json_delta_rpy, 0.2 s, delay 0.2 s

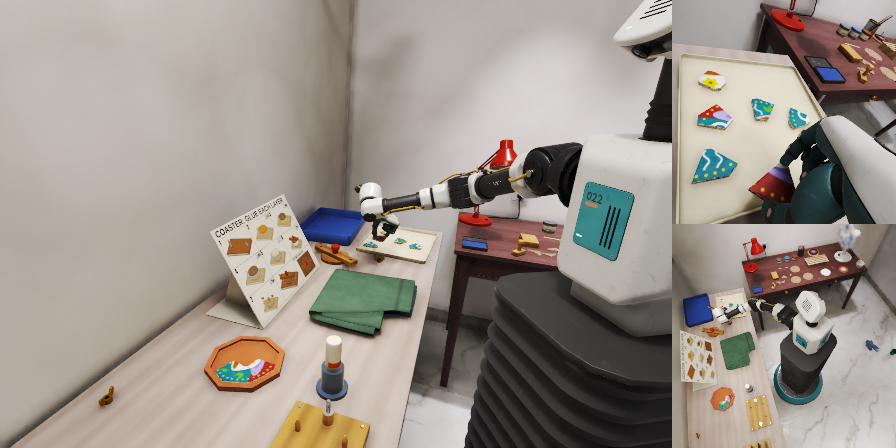R 179 -789 83, 7 -23 -97, -95 -32 1, 24, tips 15 19 124, 15 73 125, 6 44 64, -10 41 58, -21 41 52. Base. Camera 591 458 588, -17 -93 -34, -98 17 4

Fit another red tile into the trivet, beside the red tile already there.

{"arm": {"position": {"x": 27.3, "y": 9.6, "z": 10.5}, "rotation": {"roll": 0.5, "pitch": 0.0, "yaw": 8.2}, "grip": 0.09}}
